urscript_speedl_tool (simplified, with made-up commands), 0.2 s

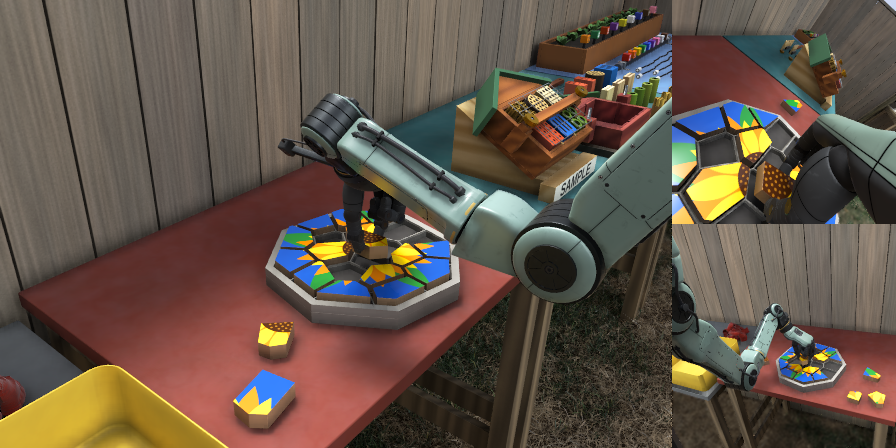R 57 520 938, 0 100 0, 63 0 78, 21, tips 20 27 149, 20 80 150, 8 54 75, -13 52 67. Base. Camera 606, 0 47 88, 100 0 0

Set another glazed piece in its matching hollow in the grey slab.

speedl(in_tool([0.003, 0.008, 0.042, 0.00, 0.00, 0.08]), a=5)
rq_move(243)
set_thumb([0.000, 0.000, 0.000])
set_index([0.000, 0.000, 0.000])
set_middle([0.000, 0.000, 0.000])
set_ring([0.000, 0.000, 0.000])
set_base([0.000, 0.000, 0.00])
